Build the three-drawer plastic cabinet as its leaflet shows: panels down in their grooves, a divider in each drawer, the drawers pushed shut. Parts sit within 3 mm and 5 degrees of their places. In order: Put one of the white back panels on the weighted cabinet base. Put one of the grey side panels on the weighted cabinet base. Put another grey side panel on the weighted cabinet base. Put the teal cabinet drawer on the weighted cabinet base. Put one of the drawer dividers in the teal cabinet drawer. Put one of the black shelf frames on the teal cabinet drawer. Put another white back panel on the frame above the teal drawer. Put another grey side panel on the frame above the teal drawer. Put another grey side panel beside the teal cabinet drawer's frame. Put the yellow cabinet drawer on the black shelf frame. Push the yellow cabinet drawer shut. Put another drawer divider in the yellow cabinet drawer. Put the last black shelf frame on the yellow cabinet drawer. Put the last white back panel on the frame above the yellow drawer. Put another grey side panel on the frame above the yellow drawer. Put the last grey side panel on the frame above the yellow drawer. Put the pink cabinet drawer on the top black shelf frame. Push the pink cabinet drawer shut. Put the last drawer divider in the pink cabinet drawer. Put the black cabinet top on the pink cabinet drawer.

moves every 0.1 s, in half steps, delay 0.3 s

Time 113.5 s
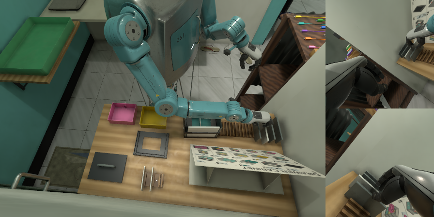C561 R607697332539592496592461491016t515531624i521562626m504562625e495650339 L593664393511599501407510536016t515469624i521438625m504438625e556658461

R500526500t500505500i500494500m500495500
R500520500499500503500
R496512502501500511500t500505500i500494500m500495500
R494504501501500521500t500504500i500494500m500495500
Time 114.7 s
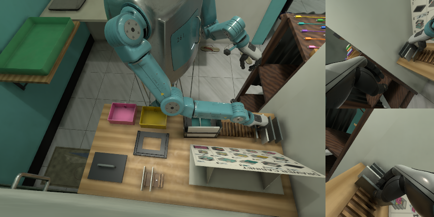C561 R605705332522598498597478491003t515538624i521555626m504556625e501647338 L594664393511599501407510536016t515469624i521438625m504438625e556658461

R494472501
R486450502501498502500
R474436501500494504500
R459428502500486504500
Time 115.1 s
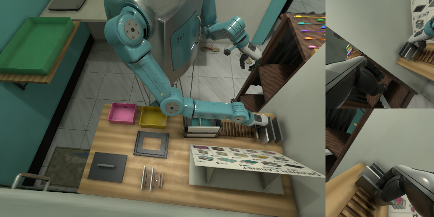C561 R604704332522598498597478491002t515538624i521555625m504556625e500647338 L594664393511599501407510536016t515469624i521438625m504438625e556658461

R437428508501478506500
R419430512503474510500
R412432511503474510500
R413430509502476508500
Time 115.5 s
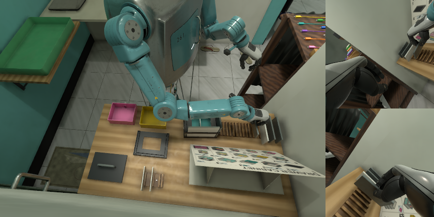C561 R597690333519598499598481497002t515538624i521555625m504556625e494648333 L594664393511599501407510536016t515469624i521438625m504438625e556658462

R415428508502478508500
R416428510503478510500
R416428510501476511500
R422430509500476509500
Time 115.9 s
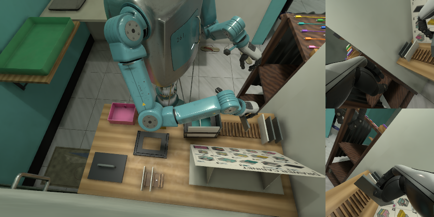C561 R579676335514599503598486514002t515538624i521555625m504556625e481646322 L593664393511599501407510536016t515469624i521438625m504438625e556658462

R428436508500482509500
R443446505499488507500
R460460504500492504500
R477476502
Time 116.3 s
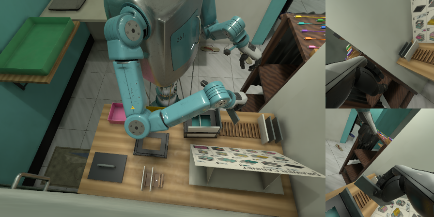C561 R562661338507600504595492530002t515538624i521555625m504556625e471640312 L593664393511599501407510536016t515469624i521438625m504438625e556658462

R489488501
hold
hold
hold
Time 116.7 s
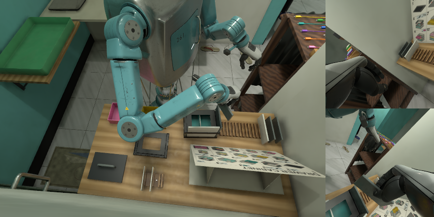C561 R554654338504600504594494534002t515538624i521555625m504556625e467636308 L593664393511599501407510536016t515469624i521438625m504438625e556658462

B500500497
B500500487
B500500473
B499500459
B499499447
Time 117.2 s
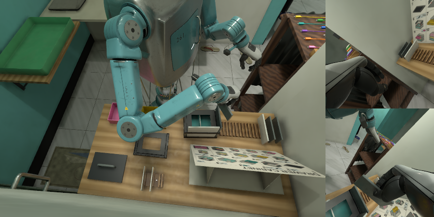C561 R553653338504600504594495534002t515538624i521555625m504556625e467636308 L593664392511599501407510536016t515469624i521438625m504438625e556658461

B499499438
B499500432
B499500430
B499500430
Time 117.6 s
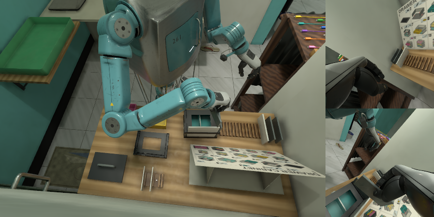C561 R541653330505600504598495520002t515538624i521555625m504556625e453636311 L588664379511599499413510549016t515469624i521438625m504438625e560658453

B499500432
B499499437
B499499446
B499500458
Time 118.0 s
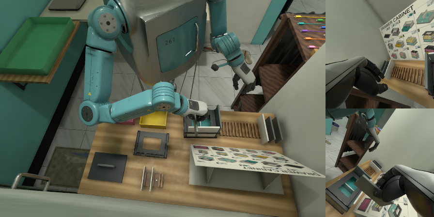C561 R520653322506600503600494499002t515538624i521555625m504556625e431636322 L577664359510599497426510566016t515469624i521438625m504438625e566658438

B499500471
B500500484
hold
hold
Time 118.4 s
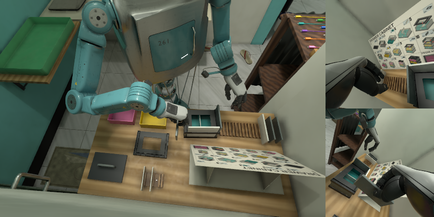C561 R505653319506600502598494483002t515538624i521555625m504556625e415636334 L566663347510599496437510577016t515469624i521438625m504438625e567658426

hold
R500500500t502514495i499489496m500494497
hold
hold
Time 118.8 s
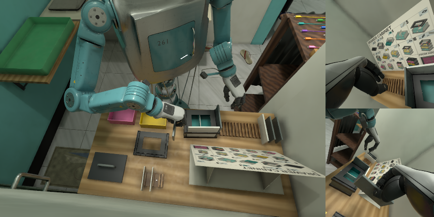C561 R503654319506600502598495482002t515538624i521555625m504556625e413636336 L565664345509599495438510578016t515469624i521438625m504438625e568658423

hold
R507516514
R516534528501498502500
R524554546503494505500
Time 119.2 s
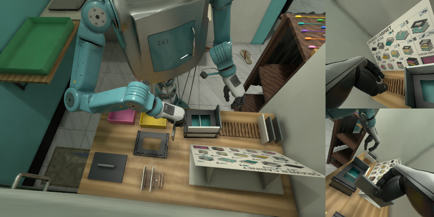C561 R503654319506600502598495482002t515538624i521555626m504555625e413636336 L565664346509599495438510578016t515469624i521438625m504438625e568658424

R530566557503490507500
R532570567503488505500
R533566568504486503500
R531560556503486501500
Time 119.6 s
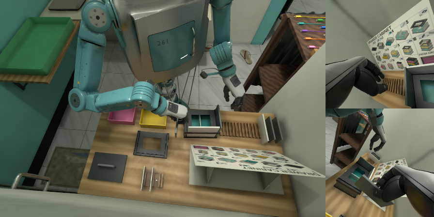C561 R507662326503600503599497485002t515538624i520555626m504555625e415639339 L565664346510599495438510578016t515469624i521438625m504438625e568658423

R528556540501488502500
R518548523500492500500
R507540510
R501522502
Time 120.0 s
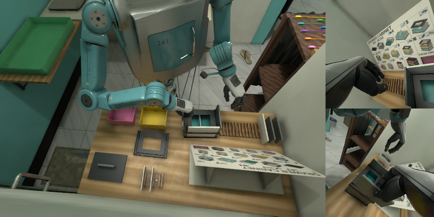C561 R513676339501600505600500494002t515538624i520555626m504555625e420645344 L565663346510599495438510578016t515469624i521438625m504438625e568658423

R500508500
hold
hold
hold
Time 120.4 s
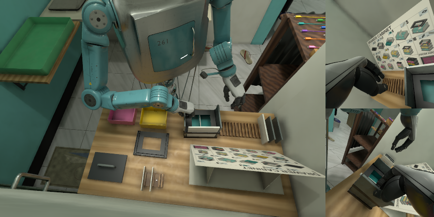C561 R515683341500600505600500497002t515538624i520555626m504555625e421648347 L565663346510599495438510578016t515469624i521438625m504438625e568658423

R502502499
R507504501501500497500
R510504502
R509506500501500497500
R509506500501500497500
R505508502
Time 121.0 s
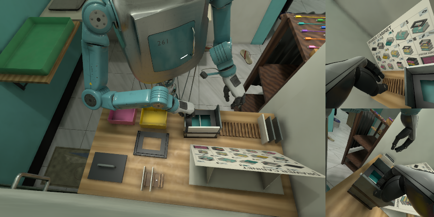C561 R516683341501600505600499497002t515538624i520555626m504555625e421648347 L565664346509599495438510578016t515469624i521438625m504438625e568658423

R503510501
R501510497
R501506493
R499504494497500499500
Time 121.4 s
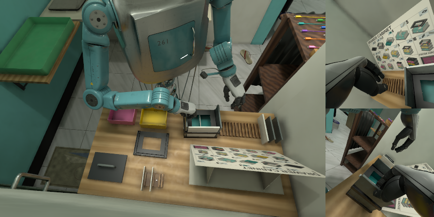C561 R517684341503600506600497497002t515538624i520555626m504555625e422649348 L565664346509599495438510578016t515469624i521438625m504438625e568658423

R500504500493500499500
R499506507493500499500
R501506506494500501500
R500506504
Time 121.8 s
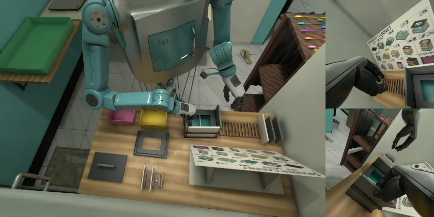C561 R518686340503600505600497497002t515538624i520555626m504555625e422649348 L565664346509599495438510578016t515469624i521438625m504438625e568658423

R500506504498500501500
hold
R500504500
R500504500
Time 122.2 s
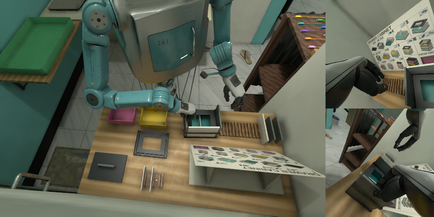C561 R518687341503600501600497497002t515538624i520555626m504555625e422649350 L565664346509599495438510578016t515469624i521438625m504438625e568658423

hold
Rt501513496
hold
hold
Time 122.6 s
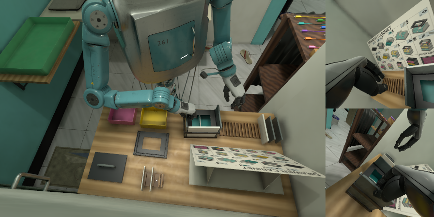C561 R518688341503600501600497497002t515538624i520555626m504555625e422650350 L565663346509599495438510578016t515469624i521438625m504438625e568658423

R500500500
hold
hold
hold
Rt501511496i500492497m501496498
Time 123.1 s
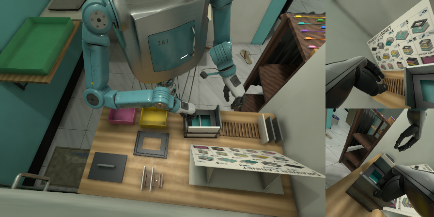C561 R518687341503600501600497497002t514538624i520554626m504555625e422650350 L565664346509599495438510578016t515469624i521438625m504438625e568658423

R500502500t500504499i500497499m500499499
R500504500t500499500i500501500m500501500
Rt500499500i500501500
Rt500498500i500502500m500502500
Rt500498500i500502500m500503500
Rt500495500i499507500m500505500
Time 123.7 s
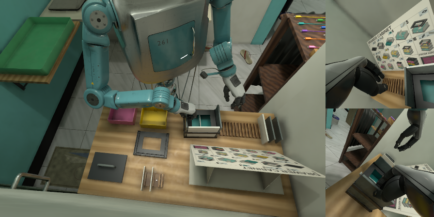C561 R518688341503600501600497497005t514536624i521556626m504556625e422650350 L565663346509599495438510578016t515469624i521438625m504438625e568658423

Rt501496500i500506500
hold
Ri501501500m500502501
hold
